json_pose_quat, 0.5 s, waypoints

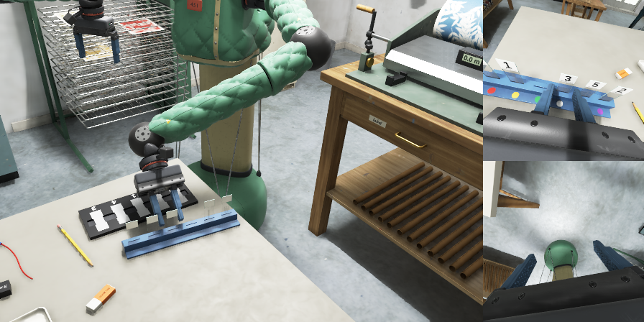R 616 -182 241, 0 0 -100, 0 -100 0, 110. L 1034 238 46, 60 55 -58, 68 -74 0, 36. Camera 1709 589 717, -80 -22 -56, -29 96 4
{"right": {"position": [0.616, -0.182, 0.241], "rotation": [0.000, 1.000, 0.000, -0.001], "gripper": 0.110}, "left": {"position": [1.034, 0.238, 0.046], "rotation": [0.166, -0.829, -0.322, -0.425], "gripper": 0.036}}

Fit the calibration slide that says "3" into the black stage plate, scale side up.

{"right": {"position": [0.615, -0.182, 0.241]}, "left": {"position": [1.036, 0.239, 0.043], "rotation": [0.162, -0.830, -0.323, -0.425], "gripper": 0.030}}
